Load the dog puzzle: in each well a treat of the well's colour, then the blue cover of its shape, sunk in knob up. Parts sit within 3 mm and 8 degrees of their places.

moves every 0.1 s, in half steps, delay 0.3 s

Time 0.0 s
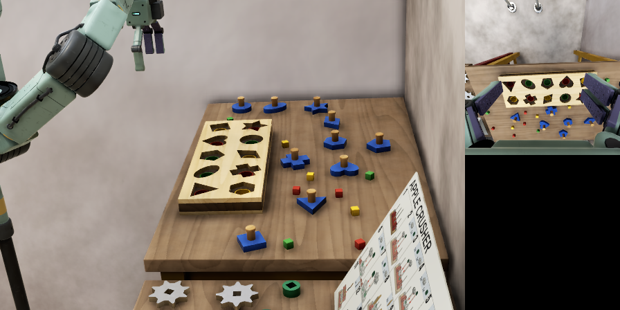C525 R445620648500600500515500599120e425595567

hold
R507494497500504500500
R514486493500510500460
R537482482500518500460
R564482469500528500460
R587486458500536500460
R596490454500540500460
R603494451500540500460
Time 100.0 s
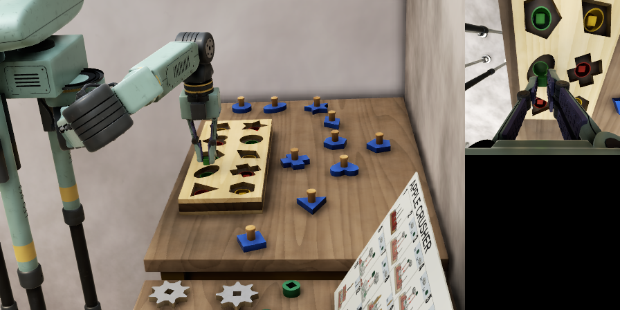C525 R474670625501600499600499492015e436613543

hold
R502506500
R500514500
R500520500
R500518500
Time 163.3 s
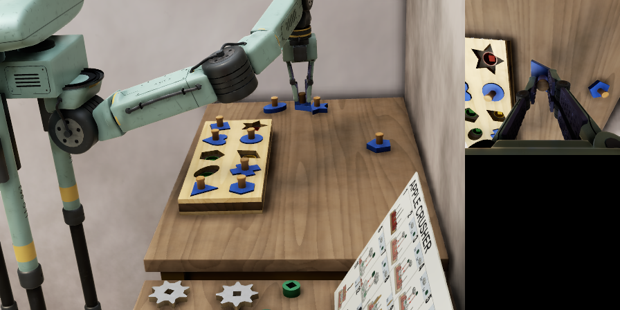C525 R532659682502600500600498499017e491618604

R417506414499482504500e442488403
R417516414499484504500
R427530422500488502500
R437544433500490502500
R462546459
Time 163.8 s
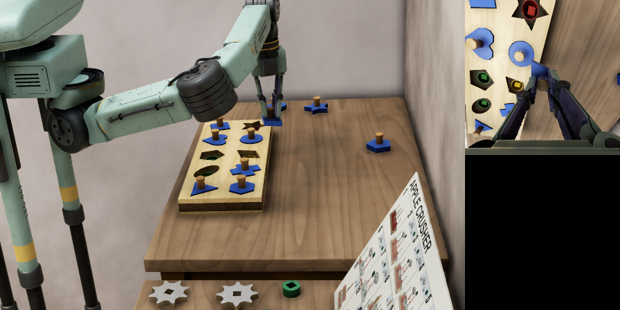C525 R511659660501600500598499517017e480617577

R484540482499496504500
R495524497
R498508500500498500500
R500500500
hold
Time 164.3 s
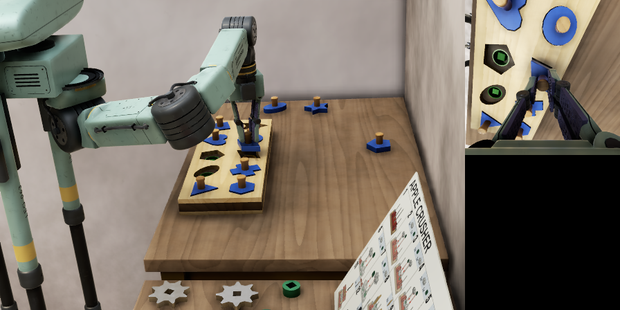C525 R498669646500600500597500525017e470623562

hold
R500504500
R500508500500502500500
R500510498
R500512500
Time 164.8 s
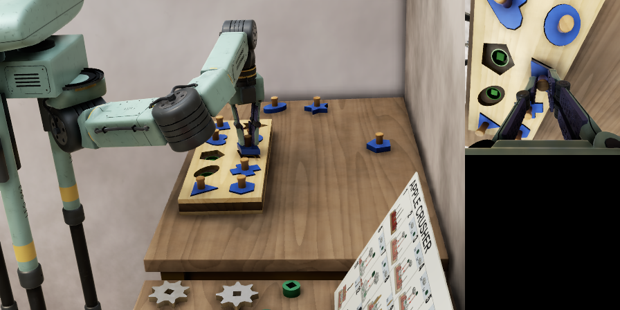C525 R498670646500600500597500525017e470624562

R500514500
R500514500
R500512500
R500508500500500500512
R500504500
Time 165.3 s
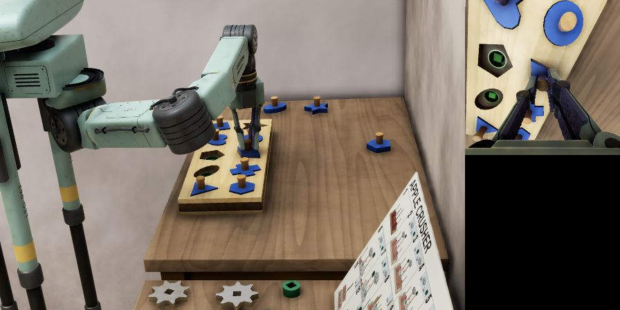C525 R498673646500600500597500525017e470625561

hold
hold
hold
hold
R500488500
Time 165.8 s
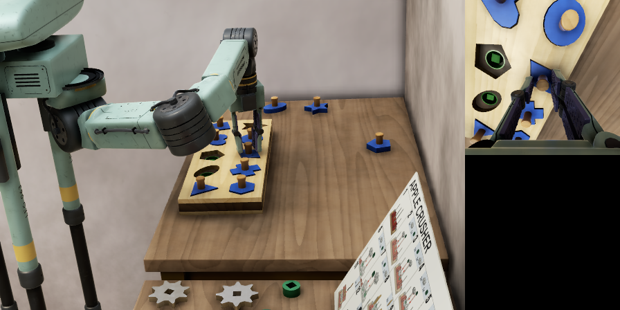C525 R498674646500600500597500525029e470626561

R500472498
R510458494
R525452487500500500506
R555460473e490472500
R581472459e486466499
R595488450e494482501
